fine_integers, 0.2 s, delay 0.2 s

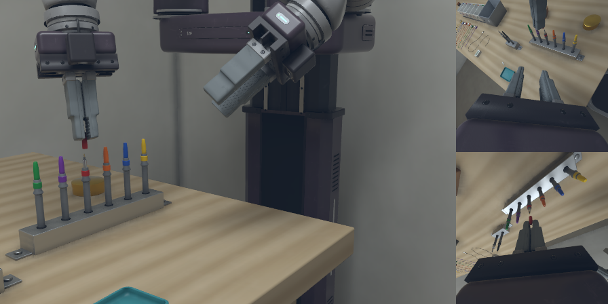R 567 57 140, 14 23 -96, -87 49 0, 6. L 485 214 184, 57 -52 -64, -82 -31 -48, 34. Camera 982 553 251, -81 -54 -22, -55 83 -1
56666,5655,14028,-14582,25057,1946,562,48511,21425,18352,21502,-18275,13165,3422

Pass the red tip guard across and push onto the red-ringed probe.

56630,5497,13916,-14577,25058,1946,0,48519,21428,18347,21503,-18275,13166,3422
